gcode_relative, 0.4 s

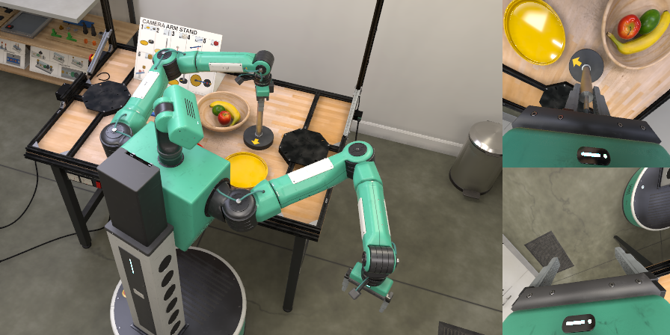R 80 -684 185, 0 0 -100, 0 100 0, 110. L 604 10 192, 0 0 -100, 80 60 0, 24. Base. Camera -740 -764 1584, 57 34 -75, 55 -84 4

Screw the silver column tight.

T2 G91 G1 X-0.1 Y-0.3 Z-0.2 A0.0 B0.0 C-0.2 S38.6
